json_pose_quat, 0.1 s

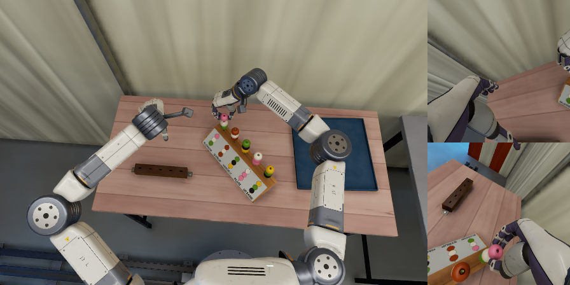R 653 -135 177, -15 -2 -99, 47 88 -8, 24, tips 15 25 125, 24 65 125, 6 63 126, -10 43 56, -22 41 51. L 615 91 306, 0 0 -100, -100 0 0, 96, tips 15 12 123, 21 -106 124, 4 -106 125, -13 -107 122, -28 -104 102. Base. Camera 128 25 1151, 40 -9 -91, -25 -97 -2
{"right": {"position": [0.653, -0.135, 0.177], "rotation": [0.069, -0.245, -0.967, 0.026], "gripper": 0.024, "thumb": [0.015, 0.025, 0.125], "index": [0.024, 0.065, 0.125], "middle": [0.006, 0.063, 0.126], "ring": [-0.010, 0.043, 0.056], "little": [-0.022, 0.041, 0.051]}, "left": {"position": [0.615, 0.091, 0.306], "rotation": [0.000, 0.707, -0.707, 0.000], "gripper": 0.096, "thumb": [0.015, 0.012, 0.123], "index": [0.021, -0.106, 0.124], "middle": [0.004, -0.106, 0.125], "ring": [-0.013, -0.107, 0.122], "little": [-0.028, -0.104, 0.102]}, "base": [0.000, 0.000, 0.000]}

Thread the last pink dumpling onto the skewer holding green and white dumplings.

{"right": {"position": [0.653, -0.135, 0.160], "gripper": 0.009, "thumb": [0.015, 0.035, 0.123], "index": [0.023, 0.062, 0.124], "middle": [0.006, 0.058, 0.124], "ring": [-0.011, 0.043, 0.056]}}
